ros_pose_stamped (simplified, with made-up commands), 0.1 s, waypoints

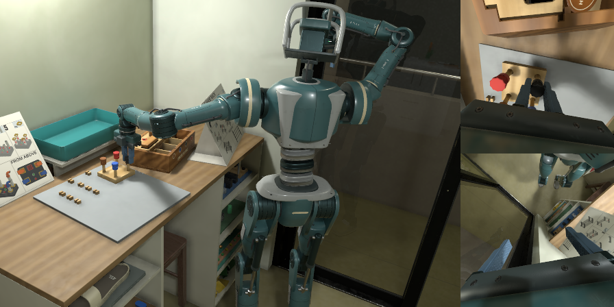R 329 -172 472, 0 1 -100, -34 94 1, 110. L 195 658 82, 0 1 -100, -68 -73 0, 24. Base. Camera -1376 524 869, 89 -17 -43, -15 -99 7
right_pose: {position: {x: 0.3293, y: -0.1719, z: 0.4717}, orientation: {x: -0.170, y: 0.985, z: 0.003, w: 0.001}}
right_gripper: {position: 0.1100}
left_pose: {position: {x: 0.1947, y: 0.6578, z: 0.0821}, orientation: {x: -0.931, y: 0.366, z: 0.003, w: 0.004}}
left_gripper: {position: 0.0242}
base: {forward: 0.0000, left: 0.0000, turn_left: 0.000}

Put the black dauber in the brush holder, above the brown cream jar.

left_pose: {position: {x: 0.2024, y: 0.6554, z: 0.1385}, orientation: {x: -0.931, y: 0.366, z: 0.003, w: 0.005}}
left_gripper: {position: 0.0000}
